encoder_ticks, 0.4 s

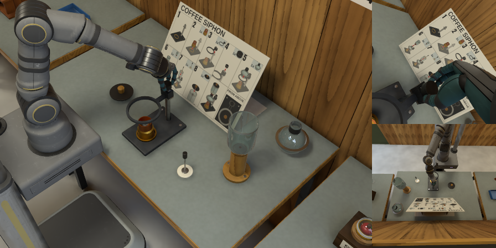R joints 14 5 -18 123 49 39 -85, 431 -119 184, -1 0 -100, 95 32 -1, 23, tips 10 21 104, 19 57 105, 3 57 104. Torso joints 513. Base. Camera -213 -915 1178, 44 48 -76, 74 -68 0
2202,2101,1847,3443,2608,2486,1081,23,10,21,104,19,57,105,3,57,104,513,0,0,2048

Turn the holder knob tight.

2184,2012,1947,3540,2147,2227,1907,9,16,33,101,17,46,102,3,54,103,513,0,0,2048
